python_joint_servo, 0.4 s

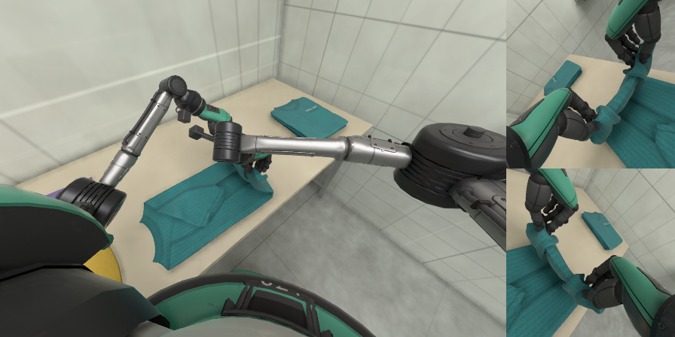R joints 82 3 -94 98 -137 100 -72, 412 110 973, 0 -1 -100, 97 -25 0, 2, tips 16 36 125, 23 53 126, 3 52 126, -13 49 123, -28 49 109. L joints 33 37 -14 93 68 -86 -42, 512 238 972, 0 1 -100, -50 87 1, 1, tips 15 -35 125, 22 -50 126, 5 -51 126, -13 -47 122, -28 -49 109. Torso joints 328. Base. Head 14 49. Camera 97 19 1378, 60 16 -78, 25 -97 -1
right.servo_j([1.429, 0.047, -1.649, 1.711, -2.383, 1.740, -1.251])
right.gripper.move(0.002)
right.move_thumb(0.016, 0.036, 0.125)
right.move_index(0.023, 0.053, 0.126)
right.move_middle(0.003, 0.052, 0.126)
right.move_ring(-0.013, 0.049, 0.123)
right.move_little(-0.028, 0.049, 0.109)
left.servo_j([0.571, 0.642, -0.242, 1.621, 1.193, -1.508, -0.729])
left.gripper.move(0.001)
left.move_thumb(0.015, -0.035, 0.125)
left.move_index(0.022, -0.050, 0.126)
left.move_middle(0.005, -0.051, 0.126)
left.move_ring(-0.013, -0.047, 0.122)
left.move_little(-0.028, -0.049, 0.109)
torso.move(0.328)
base.move(0.000, 0.000, 0.000)
head.move(0.248, 0.849)

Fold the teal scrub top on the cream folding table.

right.servo_j([1.429, 0.049, -1.649, 1.715, -2.383, 1.742, -1.249])
right.gripper.move(0.000)
right.move_thumb(0.020, 0.073, 0.106)
right.move_index(0.019, 0.032, 0.116)
right.move_middle(0.004, 0.040, 0.120)
right.move_ring(-0.012, 0.048, 0.122)
right.move_little(-0.028, 0.050, 0.109)
left.servo_j([0.570, 0.643, -0.241, 1.625, 1.192, -1.508, -0.728])
left.gripper.move(0.000)
left.move_thumb(0.019, -0.074, 0.106)
left.move_index(0.018, -0.029, 0.115)
left.move_middle(0.005, -0.040, 0.120)
left.move_ring(-0.013, -0.048, 0.122)
left.move_little(-0.028, -0.050, 0.109)
base.move(-0.015, 0.012, 0.000)
